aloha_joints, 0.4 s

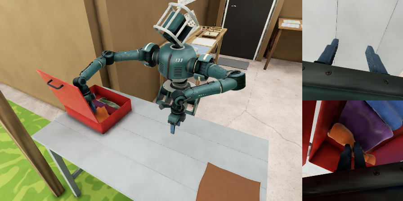R joints 98 40 -110 54 125 -77 51, 596 -299 89, 2 36 -93, -68 -68 -27, 8. L joints 113 46 -115 97 105 -79 -43, 481 233 119, 0 -1 -100, -100 -1 0, 60. Torso joints 359. Base. Camera 1122 510 833, -66 -45 -60, -55 84 -2
[1.971, 0.797, -2.013, 1.699, 1.837, -1.385, -0.742, 0.54, 1.706, 0.702, -1.914, 0.940, 2.174, -1.350, 0.888, 0.07, 0.359, 0.000, 0.000, 0.000]

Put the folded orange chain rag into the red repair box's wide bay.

[1.971, 0.797, -2.013, 1.700, 1.837, -1.385, -0.742, 0.54, 1.554, 0.721, -1.799, 0.740, 2.325, -1.407, 0.659, 0.04, 0.359, 0.000, 0.000, 0.000]
